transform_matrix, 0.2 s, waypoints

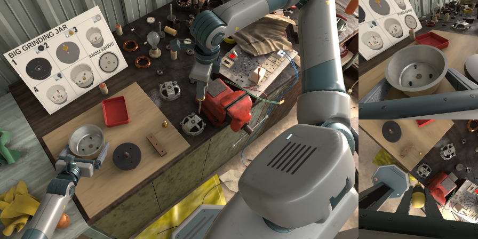R 436 -202 329, -1 0 -100, 49 -87 0, 29. L 693 153 28, 56 -66 -50, -77 -64 0, 128. Base. Camera 109 201 1080, 35 -33 -88, -68 -73 0
right matrix: 0.870 0.493 -0.012 0.436 0.493 -0.870 -0.005 -0.202 -0.012 -0.002 -1.000 0.329; gripper: 0.029
left matrix: 0.320 -0.766 0.558 0.693 -0.381 -0.643 -0.664 0.153 0.867 0.000 -0.498 0.028; gripper: 0.128
base: 0.000 0.000 0.000

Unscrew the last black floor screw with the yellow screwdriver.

right matrix: 0.871 0.491 -0.011 0.436 0.491 -0.871 -0.006 -0.203 -0.013 -0.001 -1.000 0.329; gripper: 0.000
left matrix: 0.318 -0.765 0.560 0.685 -0.381 -0.644 -0.664 0.164 0.868 -0.002 -0.496 0.031
base: 0.000 0.000 -0.001
